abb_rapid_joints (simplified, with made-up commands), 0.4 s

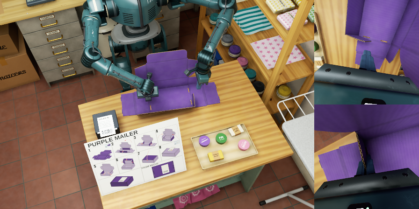R joints 89 16 -115 76 116 -73 -118, 438 -60 897, -34 7 -94, 19 98 1, 3. L joints 104 39 -116 89 104 -67 -54, 524 194 998, 7 -11 -99, -99 15 -8, 0. Torso joints 453. Base. Camera 1464 -265 2442, -52 13 -84, 29 96 -3
T_ROB_R: MoveAbsJ [89.4,16.2,-115.5,76.3,116.0,-72.9,-117.7], v10, fine, tool0;
T_ROB_R: g_MoveTo 2.6;
T_ROB_L: MoveAbsJ [104.2,39.2,-115.6,89.1,103.5,-66.8,-53.6], v10, fine, tool0;
T_ROB_L: g_MoveTo 0.0;
Set_torso [453.4];
Set_base [0.0,0.0,0.0];

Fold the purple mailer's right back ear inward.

T_ROB_R: MoveAbsJ [88.7,16.1,-116.2,76.3,115.1,-71.8,-117.4], v20, fine, tool0;
T_ROB_R: g_MoveTo 0.0;
T_ROB_L: MoveAbsJ [102.6,54.8,-115.0,93.1,108.7,-69.4,-66.6], v300, fine, tool0;
T_ROB_L: g_MoveTo 0.2;
Set_torso [452.2];
Set_base [0.0,-0.1,0.0];
